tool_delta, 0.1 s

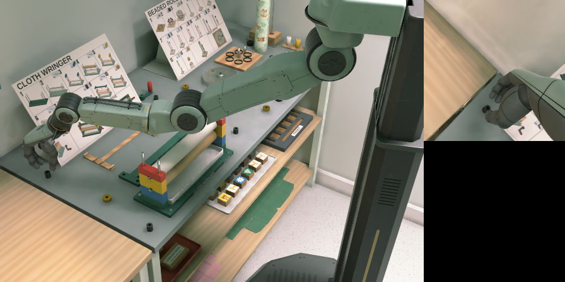R -524 1066 1245, 0 100 0, -93 0 36, 30, tips 19 31 149, 31 81 150, 8 80 149, -13 48 80. Base. Camera 1119, 0 62 79, 100 0 0

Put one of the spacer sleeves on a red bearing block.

R500500522500500500499t500500500m500501500r500500500 B500500500
